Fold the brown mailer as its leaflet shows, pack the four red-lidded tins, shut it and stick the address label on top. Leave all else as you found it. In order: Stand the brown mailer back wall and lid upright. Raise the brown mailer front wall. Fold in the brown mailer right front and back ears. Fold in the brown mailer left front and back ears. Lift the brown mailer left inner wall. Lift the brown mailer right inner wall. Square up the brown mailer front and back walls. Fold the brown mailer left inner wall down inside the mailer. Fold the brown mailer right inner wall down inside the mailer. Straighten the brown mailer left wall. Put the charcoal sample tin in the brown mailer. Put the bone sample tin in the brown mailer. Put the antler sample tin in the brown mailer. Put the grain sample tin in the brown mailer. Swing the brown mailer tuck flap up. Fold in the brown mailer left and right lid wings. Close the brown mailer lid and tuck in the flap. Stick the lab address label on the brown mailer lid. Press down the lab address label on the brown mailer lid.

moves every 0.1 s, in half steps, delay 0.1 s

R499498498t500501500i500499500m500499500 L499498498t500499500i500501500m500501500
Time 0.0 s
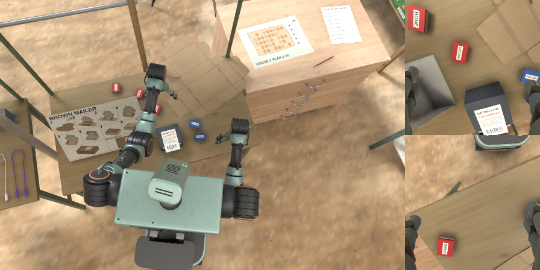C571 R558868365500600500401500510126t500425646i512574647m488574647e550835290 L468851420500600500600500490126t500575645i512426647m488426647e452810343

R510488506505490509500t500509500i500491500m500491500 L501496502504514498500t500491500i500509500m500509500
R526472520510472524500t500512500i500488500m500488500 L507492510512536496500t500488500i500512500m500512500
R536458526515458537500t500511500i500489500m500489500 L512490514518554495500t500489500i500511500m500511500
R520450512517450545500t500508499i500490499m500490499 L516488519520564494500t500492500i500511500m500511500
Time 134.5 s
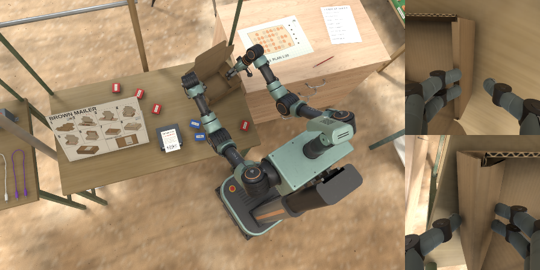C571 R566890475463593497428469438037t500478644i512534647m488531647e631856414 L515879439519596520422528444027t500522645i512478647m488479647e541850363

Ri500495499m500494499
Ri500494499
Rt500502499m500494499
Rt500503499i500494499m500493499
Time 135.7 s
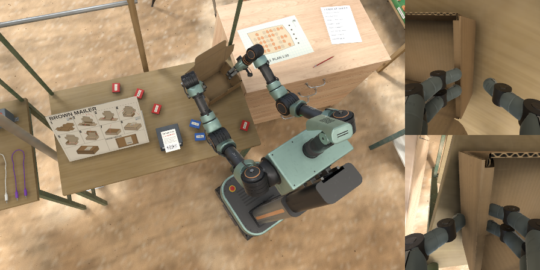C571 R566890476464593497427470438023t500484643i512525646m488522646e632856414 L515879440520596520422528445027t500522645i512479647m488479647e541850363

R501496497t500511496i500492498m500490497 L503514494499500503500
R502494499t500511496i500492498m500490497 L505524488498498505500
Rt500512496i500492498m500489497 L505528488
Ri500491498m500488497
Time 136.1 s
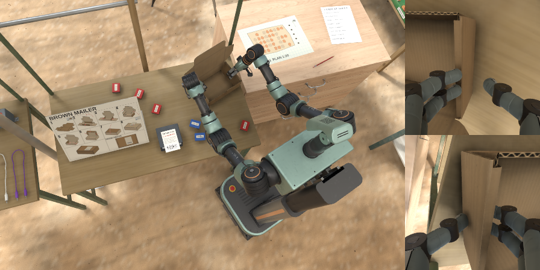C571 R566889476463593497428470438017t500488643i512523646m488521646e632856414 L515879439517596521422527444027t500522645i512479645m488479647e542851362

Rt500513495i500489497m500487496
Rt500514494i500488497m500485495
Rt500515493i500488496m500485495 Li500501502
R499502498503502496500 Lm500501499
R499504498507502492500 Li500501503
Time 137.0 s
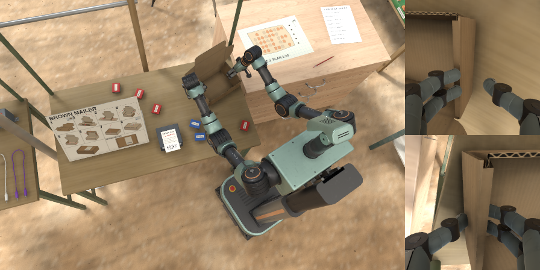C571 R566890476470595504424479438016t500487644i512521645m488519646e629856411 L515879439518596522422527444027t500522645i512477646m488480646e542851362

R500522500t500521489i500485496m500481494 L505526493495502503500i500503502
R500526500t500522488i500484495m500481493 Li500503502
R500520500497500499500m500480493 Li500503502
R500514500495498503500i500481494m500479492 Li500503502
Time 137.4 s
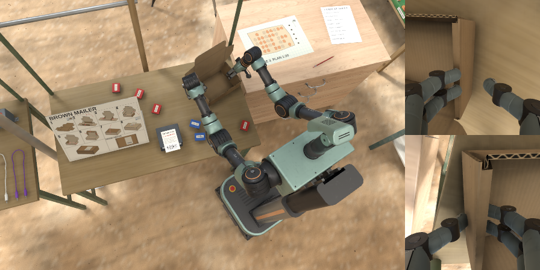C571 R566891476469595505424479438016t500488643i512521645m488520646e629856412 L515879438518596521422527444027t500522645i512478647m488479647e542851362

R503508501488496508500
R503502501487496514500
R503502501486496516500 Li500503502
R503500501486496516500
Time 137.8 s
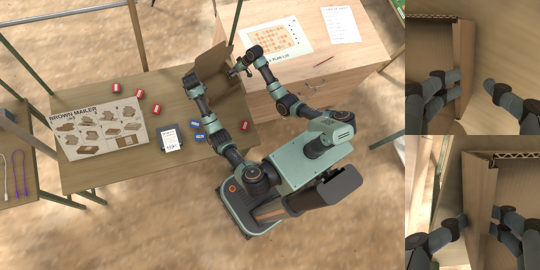C571 R566890476463593497428469438015t500488643i512521646m488520646e632856415 L516879439518596521422527444026t500522645i512478647m488479647e541851362

R500500500488496515500t500517492i500484495m500482494
R500500500490496512500t500513494i500486495m500484494
R499500498497498504500
R496500497505502493500t500513495
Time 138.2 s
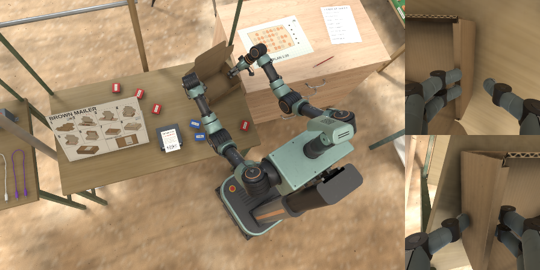C571 R567891476455589490432459439015t500489643i512522647m488520647e635856417 L516879439518596521422527444026t500522645i512479647m488479647e541851362

R496500497512504485500
R496500497513504482500t500514494i500485494m500483493
R496502497509504486500
Rt500516492i500485494m500483493
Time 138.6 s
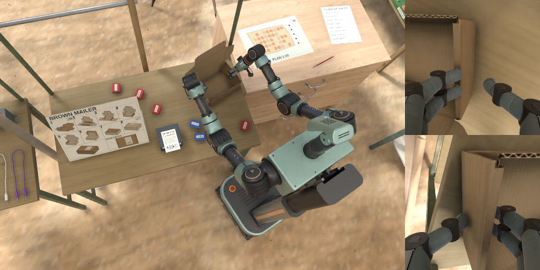C571 R566890476462593497428469438016t500488643i512522646m488520646e632856414 L516879439518596521422527444026t500522645i512479647m488479647e542851362

Ri500486495m500484494
Rt500518491i500484494m500482493
Rt500520489i500482493m500480492
Rt500518492i500485495m500483494 Li500503501
R497502499498500501500t500507497i500494498m500494498
R495500496497500504500t500499500i500501500m500501500
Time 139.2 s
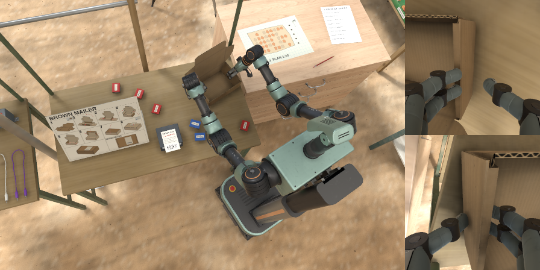C571 R566890475465594499427472438015t500488643i512521646m488519646e631856414 L516879439518596521422527444026t500522645i512479647m488479647e542851362

Rt500498500i500502500m500502500
Li500502502
hold
Ri500499500
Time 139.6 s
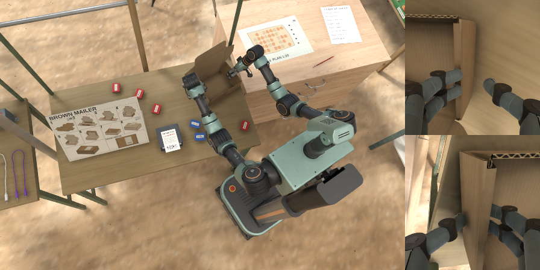C571 R566890475463593498427470439022t500484644i512524646m488522647e631857413 L516879439518596521422527444026t500522645i512479646m488479647e542851362

Rt500503500m500498500
Rt500501500
R498502501t500511496i500490498m500490497
R500502500t500520491i500483495m500482494 Li500501502
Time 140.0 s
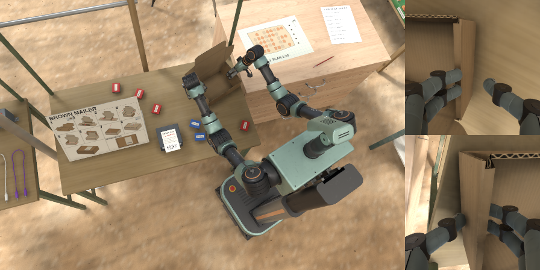C571 R566890475463593498427470439022t500484644i512525646m488522647e631857413 L516879439518596521422527444026t500522645i512479646m488479647e542851362

R501500502t500523488i500480493m500480492
Ri500483494
Rt500518491i500485495m500484494
Rt500515494i500487496m500486496
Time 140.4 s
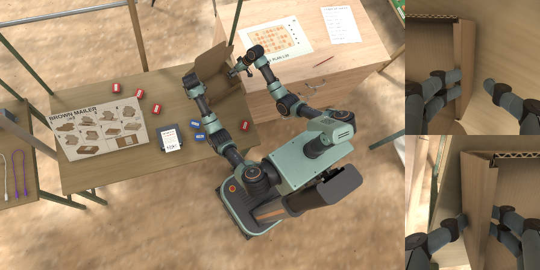C571 R566890475463593498427470439015t500487643i512521646m488519646e632856414 L516879439518596521422527444026t500522645i512479646m488479647e542851362

hold
hold
R500500500 Li500501503
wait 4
R499500503
Li500502502
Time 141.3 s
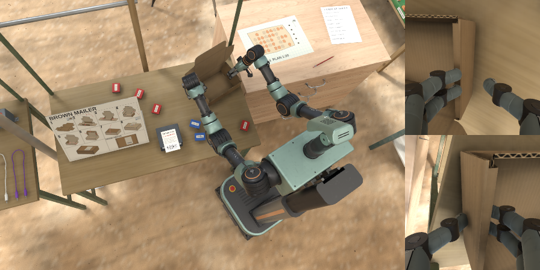C571 R566890475463593498427470439016t500487644i512521646m488519646e632857414 L516879438518596521422527444026t500522645i512478647m488479647e541851362

hold
hold
R501500502495498507500
R502500504490496512500
R505500504488496515500
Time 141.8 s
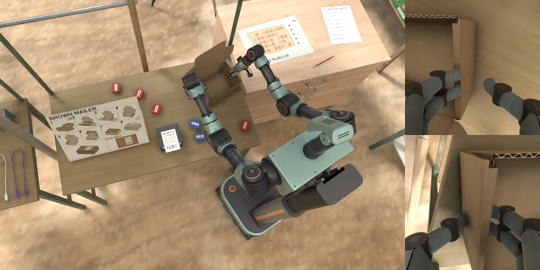C571 R566890476461592496429466439016t500487644i512521646m488519647e633856415 L515879438519596521422527444027t500522645i512478647m488479647e542851362

R505498504488496515500
R504498503488496515500t500516492i500484494m500482493
R504498503489496517500t500518490i500481492m500480491
R504498503489496514500t500520489i500478491m500477490
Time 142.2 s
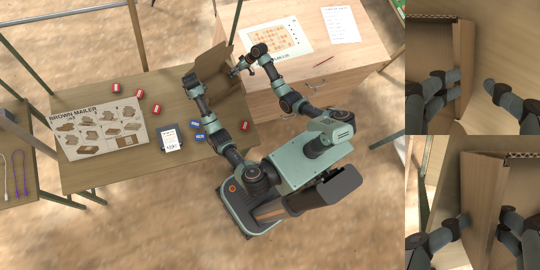C571 R567890476452587487434455440015t500489643i512522647m488520647e637856418 L515879438519596521422527444026t500522645i512479647m488479647e541851362

R504498503490496512500t500519490
R502498504493498508500t500518491
hold
hold
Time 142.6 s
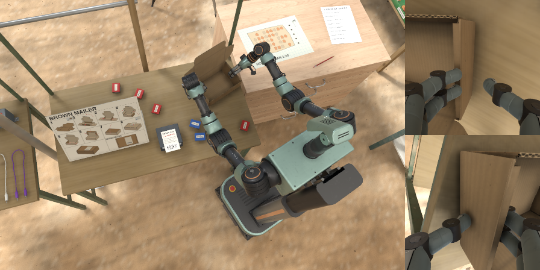C571 R567890476447583482438447441013t500490642i512522647m488520647e639856420 L515879438519596521422527444026t500522645i512479647m488479647e541851362

hold
hold
hold
R495500496509502491500t500511495i500486495m500485494 Li500502501
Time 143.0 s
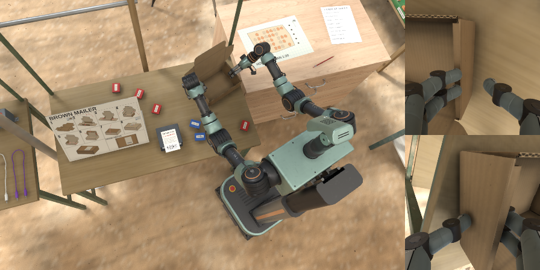C571 R567890476446582482439447442013t500490642i512521647m488520647e639856420 L515879438519596521422527444026t500522645i512479647m488479647e541851362

R489502492517504480500t500503499i500497499m500496499
R486506489520506474500t500499500i500501500m500501500
R486512489520508469500t500499499i500503500m500503500
R488516490519508472500t500498499i500504500m500505500
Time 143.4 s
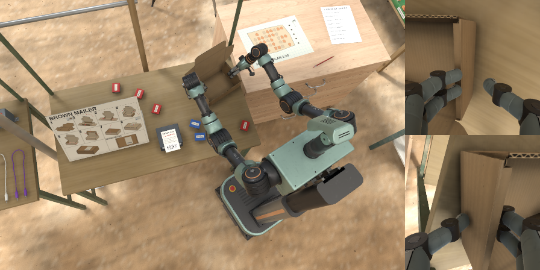C571 R566891476457590494430463439016t500487643i512521646m488520647e633857415 L516879439518596521422527444026t500522645i512480646m488479647e542851362

R488516490517506476500t500499500
R493512495510504484500i500502500 Li500501503
R495506496
Lm500500499
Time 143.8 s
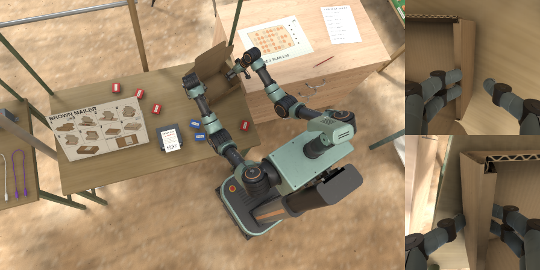C571 R565892475470595504424479439024t500484643i512526647m488524647e628856411 L516879439518596521422527444026t500522645i512479646m488479647e542851362

R496504497500500500500t500503499 Li500501503
Rt500500501i500496499m500496499
Rt500509497i500488497m500487496
Rt500519492i500481494m500480493
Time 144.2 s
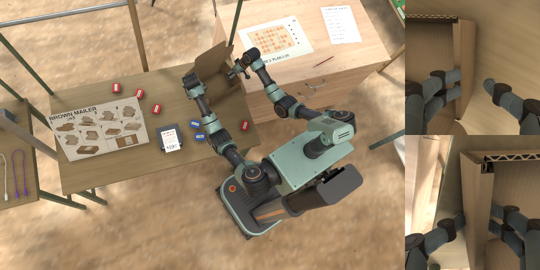C571 R566893475471596504424480439022t500484644i512524646m488522646e628856411 L516879438518596521422527444026t500522645i512479647m488479646e542851362

R496504497t500523489i500482494m500481494 L501528497
Rt500523488i500484494m500483494
Rt500523488i500485495
hold
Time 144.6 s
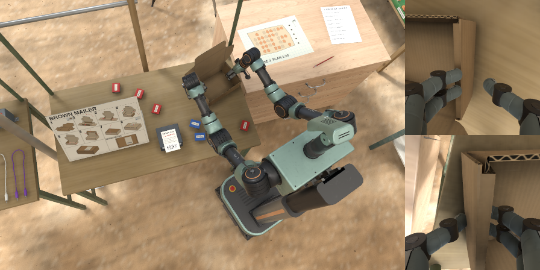C571 R566893475471596504424480439014t500487643i512518645m488517645e628856411 L516879439518596521422527444026t500522645i512479646m488479646e541851362

hold
R495504496m500485495 Li500500502
R495504496496498505500
R496502497491496509500
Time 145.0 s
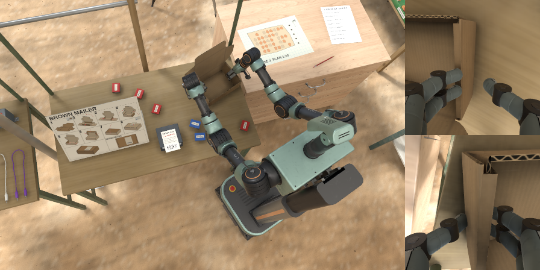C571 R566893475471596504424479439013t500487643i512518645m488517645e628856411 L516879439519596521422527444026t500522645i512479646m488479646e541851362

R497502499489496513500
R499502498488496515500
R499500498488496515500 Li500499503m500500501
R499500498488496515500
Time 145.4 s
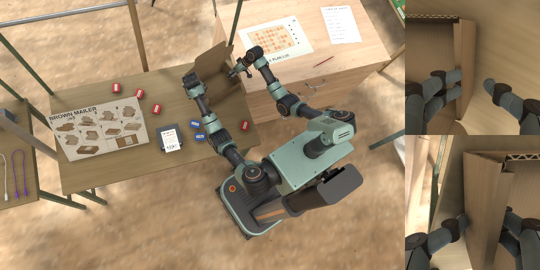C571 R566893476461592496428467439010t500490642i512517645m488516645e633857414 L516879439519596521422527444026t500522645i512480646m488479646e541851362

R499498498488494515500
R500498500489494517500
R500498500487494518500 Li500498503
R499500498488496515500t500518491i500486495m500484494
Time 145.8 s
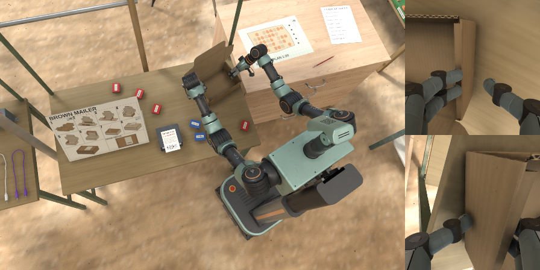C571 R567892476451587488435455439006t500492641i512516645m488515645e637857418 L516879439518596521422527444026t500522645i512480646m488479647e541851362

R497498499491498509500
Li500497504
hold
Li500496504
R496500497
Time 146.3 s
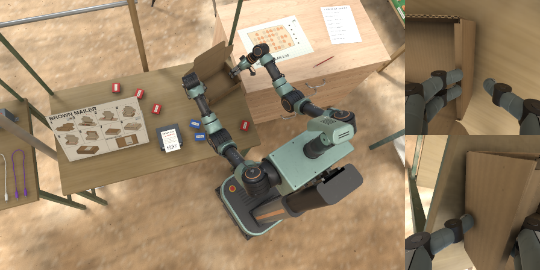C571 R567892476448584485437450441005t500493641i512515645m488515645e638856419 L516879439518596521421527444026t500522645i512480646m488479647e541851362

hold
R495500496502500499500 L501524497499500503500t500504500i500491504m500496500
R493500495513504482500 L504510500511500503500t500512500i500480503m500488499
R492498493524508467500i500486495m500483493 L509492504522498502500t500520500i500469502m500480500
R492494493521508471500 L517478511521486489500i500464501m500483500
R499494494t500516492i500487495m500484494 L523466513513474473500i500485498m500489500
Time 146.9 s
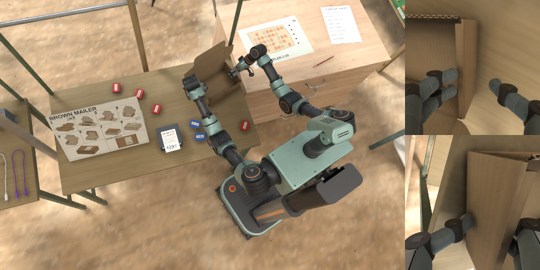C571 R566893476461592495429466439004t500493641i512515645m488514645e633857414 L516878440519594529422532446057t500536646i512460649m488465647e543855359

Rt500511495i500492497m500489496 L530472514498462458500i500502498
L533484516488458450500i500509499
Rt500512494 L533490516482456444500
Rt500513494i500491497 L531492516482456444500
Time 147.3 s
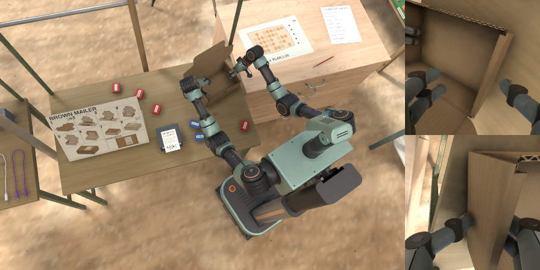C571 R566892476464593498427470439004t500493642i512515645m488514645e632857414 L522874443535587534447548430069t500543645i512455647m488459647e540853360

L530492514482454444500
Rt500515492i500491497m500488495 L534492514482456444500
R495496491t500519490i500491497m500487495 L541492517484454443500t500493501
Rt500523487i500492497m500486494 L543494523486454442500t500486501
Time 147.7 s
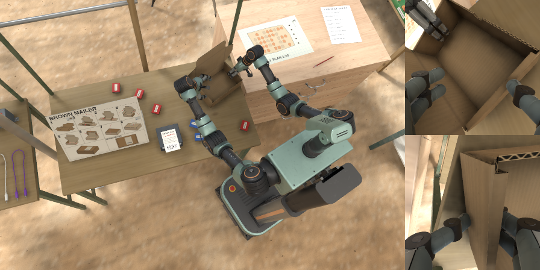C571 R568893477464593499426471439005t500490644i512511644m488512645e633857414 L528872445557573537496547412081t500556644i512458647m488458647e535851358

Rt500524487i500488494m500484492 L551496528485452440500t500479502
Ri500488494m500482492 L556500534486452442500t500484502i500502500m500502500
Rt500518491i500482492 L552504536489458452500t500489499i500510499m500509499
Rt500515492i500484493m500484493 L559508544490468464500t500502500i500500499m500499500
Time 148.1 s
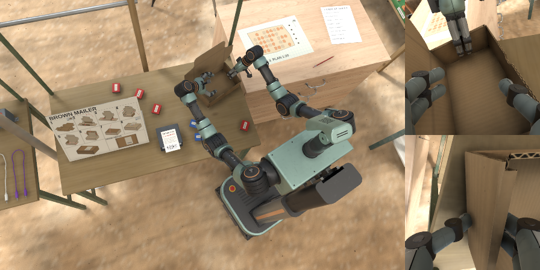C571 R566893476464593498427470439004t500492643i512513645m488513646e632857413 L537871451568554549540529413065t500541646i512459647m488459647e540857356

Rt500513494i500486494m500486494 L564514554494484480500i500498500m500497500
L563518560498494492500t500505500i500495500
Ri500487494 L557524558
L552528547
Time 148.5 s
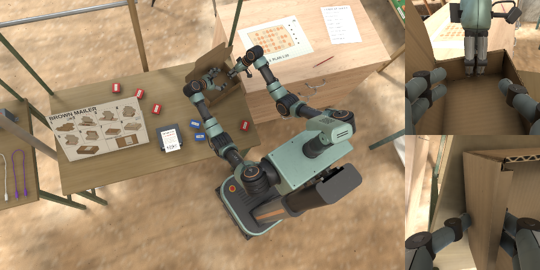C571 R566892476464593498427470439004t500491644i512512645m488513646e632857413 L548873462569547554552520417066t500542646i512459647m488459647e546856360

L545532535
L537532524
L523522513
hold
